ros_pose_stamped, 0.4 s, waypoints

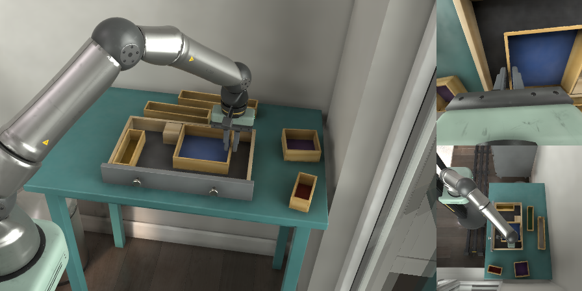R 490 -427 50, 0 0 -100, -1 100 0, 13. Camera -508 -500 884, 76 8 -64, 14 -99 4
pose: {position: {x: 0.4902, y: -0.4270, z: 0.0499}, orientation: {x: -0.004, y: 1.000, z: 0.002, w: 0.001}}
gripper: {position: 0.0133}

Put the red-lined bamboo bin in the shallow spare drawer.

pose: {position: {x: 0.4744, y: -0.4543, z: 0.0966}, orientation: {x: 0.000, y: 1.000, z: 0.001, w: 0.003}}
